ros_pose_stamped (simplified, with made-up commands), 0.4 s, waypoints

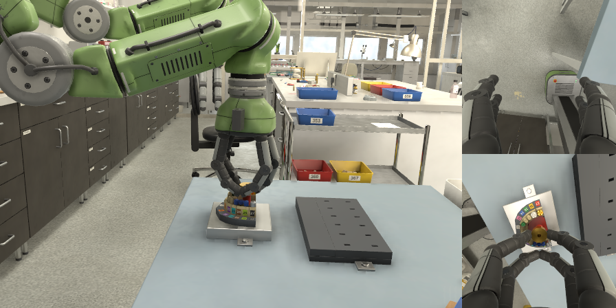R 495 -133 75, 0 1 -100, 92 -38 0, 19, tips 19 -17 146, 18 18 146, -18 6 142, -18 -5 143. L 453 332 157, 0 0 -100, 0 -100 0, 126, tips 18 74 147, 18 -74 147, -18 -74 147, -18 74 147. Base. Camera 413 -821 298, 8 97 -24, 100 -8 2
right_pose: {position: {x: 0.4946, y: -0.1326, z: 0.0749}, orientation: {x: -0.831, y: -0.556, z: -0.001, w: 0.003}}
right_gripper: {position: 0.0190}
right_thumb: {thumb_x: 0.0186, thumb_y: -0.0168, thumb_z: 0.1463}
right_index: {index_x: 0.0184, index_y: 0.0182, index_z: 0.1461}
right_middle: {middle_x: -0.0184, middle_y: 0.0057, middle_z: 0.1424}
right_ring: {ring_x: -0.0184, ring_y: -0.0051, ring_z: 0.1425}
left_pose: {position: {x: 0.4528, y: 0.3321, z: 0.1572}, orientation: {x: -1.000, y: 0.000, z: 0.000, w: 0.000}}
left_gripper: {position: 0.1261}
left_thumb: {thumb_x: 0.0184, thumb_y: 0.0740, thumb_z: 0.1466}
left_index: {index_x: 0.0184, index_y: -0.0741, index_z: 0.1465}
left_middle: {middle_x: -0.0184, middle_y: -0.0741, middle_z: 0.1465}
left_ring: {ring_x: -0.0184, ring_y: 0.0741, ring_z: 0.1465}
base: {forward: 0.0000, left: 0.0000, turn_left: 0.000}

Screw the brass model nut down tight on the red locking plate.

right_pose: {position: {x: 0.4900, y: -0.1306, z: 0.0764}, orientation: {x: -0.900, y: -0.436, z: 0.004, w: 0.004}}
right_gripper: {position: 0.0037}
right_thumb: {thumb_x: 0.0186, thumb_y: 0.0022, thumb_z: 0.1383}
right_index: {index_x: 0.0194, index_y: -0.0078, index_z: 0.1351}
right_middle: {middle_x: -0.0184, middle_y: -0.0083, middle_z: 0.1354}
right_ring: {ring_x: -0.0184, ring_y: 0.0089, ring_z: 0.1355}
left_pose: {position: {x: 0.4528, y: 0.3324, z: 0.1571}, orientation: {x: -1.000, y: 0.000, z: 0.001, w: 0.000}}
base: {forward: -0.0001, left: 0.0001, turn_left: 0.000}
